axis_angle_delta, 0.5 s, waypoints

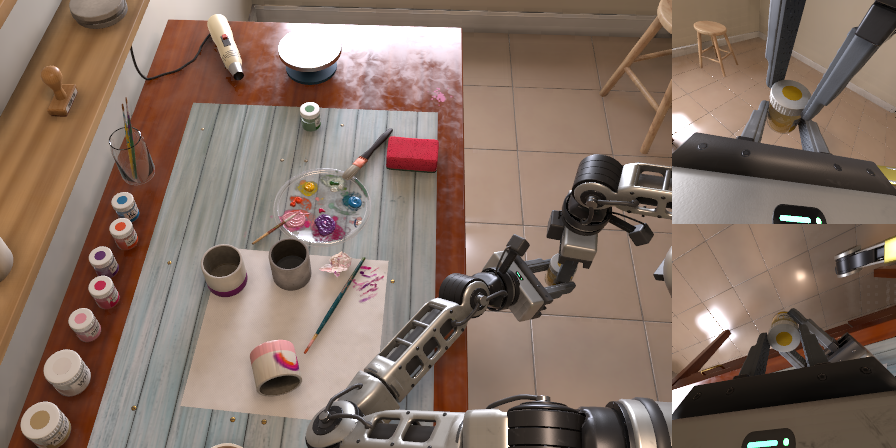R 441 118 159, 1 -1 -100, -99 16 -1, 42. L 440 122 119, 47 -80 -38, -86 -51 1, 41. Camera -223 395 1138, 59 9 -80, 10 -99 -4

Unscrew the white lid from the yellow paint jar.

right position: -0.1 0.1 0.0; rotation: 0.00 0.01 1.00 62.5; gripper: 3.2
left position: 0.0 -0.1 -0.1; rotation: -0.01 -0.91 -0.41 0.5; gripper: 3.1
